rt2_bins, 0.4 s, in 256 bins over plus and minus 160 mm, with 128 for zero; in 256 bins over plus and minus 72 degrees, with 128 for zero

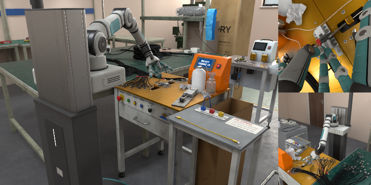R 710 102 842, -2 -59 -81, 15 80 -59, 0, tips 0 -9 146, 104 -33 137, 6 2 150, -6 4 151, -102 -33 137. Base. Camera -571 -832 1277, 71 62 -33, 66 -75 -1

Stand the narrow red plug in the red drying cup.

0 128 128 137 128 128 128 255 128 130 127 124 129 131 127 126 127 130 125 125 132 129 130 128 128 128
